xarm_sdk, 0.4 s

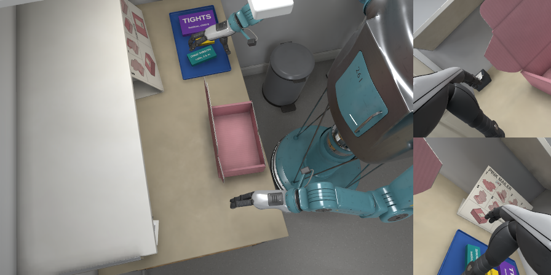R 504 -352 135, 25 2 -97, 95 -19 24, 96, tips 15 -23 117, 21 116 118, 4 117 119. L 498 219 143, 34 -6 -94, -93 16 -34, 96, tips 15 12 123, 21 -106 124, 4 -106 125. Base. Camera 641 353 1135, -5 -35 -94, -98 21 -2
right.set_servo_cartesian([503.7, -352.0, 135.1, 165.9, -3.9, 80.0])
right.set_gripper_position(850)
right.move_thumb(15.3, -23.1, 116.7)
right.move_index(21.0, 116.2, 118.0)
right.move_middle(3.8, 117.2, 118.6)
left.set_servo_cartesian([497.7, 219.3, 143.3, -160.1, 0.1, -99.9])
left.set_gripper_position(850)
left.move_thumb(14.6, 12.1, 123.0)
left.move_index(21.4, -105.9, 124.1)
left.move_middle(4.5, -106.5, 125.1)
base.move(0.0, 0.0, 0.0)

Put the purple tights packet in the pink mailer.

right.set_servo_cartesian([503.7, -411.8, 134.3, 172.2, -3.7, 57.4])
right.move_thumb(15.2, -23.9, 115.6)
right.move_index(21.0, 113.9, 119.3)
right.move_middle(3.8, 114.0, 120.1)
left.set_gripper_position(846)
left.move_thumb(14.7, 12.2, 123.4)
left.move_index(21.3, -105.9, 124.3)
left.move_middle(4.5, -106.3, 125.5)
base.move(0.1, 0.0, 0.0)
